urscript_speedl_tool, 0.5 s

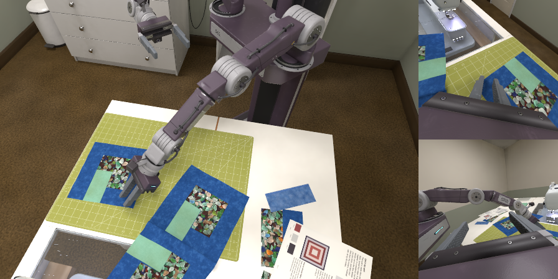R -122 546 758, 54 7 -84, -84 -4 -54, 110. L -259 805 335, -57 75 -35, -52 0 85, 24. Camera 1593, 1 82 58, 100 -1 0

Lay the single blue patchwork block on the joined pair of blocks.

speedl(in_tool([0.000, 0.000, 0.000, 0.00, 0.00, 0.00]), a=5) # right
rq_move(0) # right
speedl(in_tool([-0.009, 0.001, 0.017, 0.00, 0.00, 0.00]), a=5) # left
rq_move(199) # left
